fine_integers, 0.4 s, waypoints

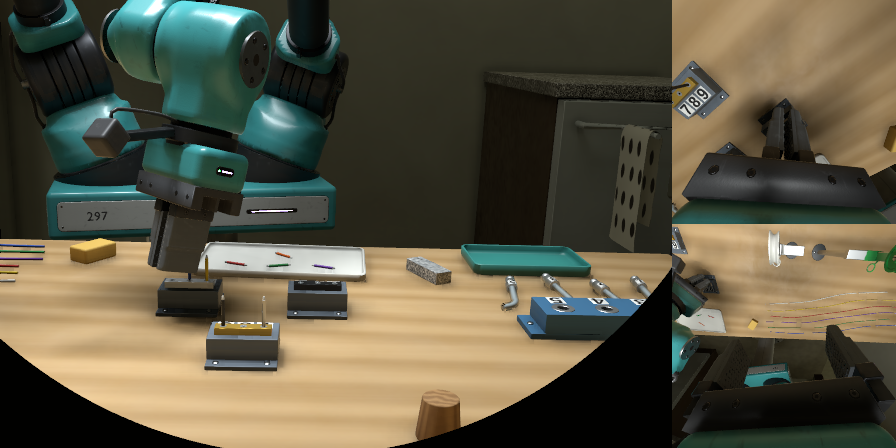R 643 -309 1145, 0 0 -100, 0 -100 0, 94. L 700 -72 874, 12 -23 -97, -88 -47 0, 6. Camera 1346 -107 1067, -93 27 -24, 27 96 3
64308,-30888,114495,-31414,-2,4,9400,70006,-7206,87395,25581,-15443,3333,594

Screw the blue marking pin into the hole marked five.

64314,-30895,114494,-31416,-1,2,9400,70598,-6607,87364,29524,-7719,3958,797
